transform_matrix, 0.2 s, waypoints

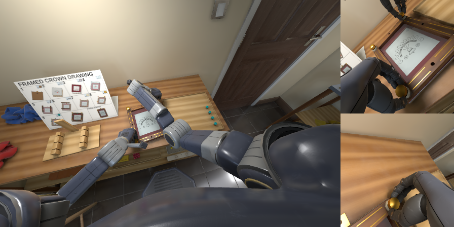R 613 -20 856, 0 1 -100, 61 -80 -1, 18, tips 14 29 125, 24 63 125, 6 61 124, -10 43 56, -22 42 51. L 352 129 856, 1 -1 -100, -99 12 -1, 23, tips 15 -25 125, 23 -62 126, 6 -63 125, -10 -40 65, -21 -39 59. Base. Head -13 57. Camera 99 -14 1468, 53 -12 -84, -22 -97 0
right matrix: 0.795 0.606 0.002 0.613 0.606 -0.795 0.012 -0.020 0.009 -0.008 -1.000 0.856; gripper: 0.018; thumb: 0.014 0.029 0.125; index: 0.024 0.063 0.125; middle: 0.006 0.061 0.124; ring: -0.010 0.043 0.056; little: -0.022 0.042 0.051
left matrix: -0.116 -0.993 0.006 0.352 -0.993 0.116 -0.013 0.129 0.012 -0.007 -1.000 0.856; gripper: 0.023; thumb: 0.015 -0.025 0.125; index: 0.023 -0.062 0.126; middle: 0.006 -0.063 0.125; ring: -0.010 -0.040 0.065; little: -0.021 -0.039 0.059
base: 0.000 0.000 0.000
head: -0.227 1.000

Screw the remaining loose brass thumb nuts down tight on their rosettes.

right matrix: 0.860 0.511 0.003 0.615 0.511 -0.860 0.006 -0.021 0.006 -0.004 -1.000 0.858; gripper: 0.002; thumb: 0.019 0.044 0.121; index: 0.023 0.059 0.123; middle: 0.007 0.059 0.124; ring: -0.011 0.043 0.055; little: -0.021 0.041 0.051
left matrix: 0.006 -1.000 0.007 0.353 -1.000 -0.006 -0.005 0.128 0.005 -0.007 -1.000 0.855; gripper: 0.017; thumb: 0.016 -0.026 0.125; index: 0.023 -0.056 0.126; middle: 0.006 -0.058 0.125; ring: -0.010 -0.040 0.066
head: -0.225 0.999
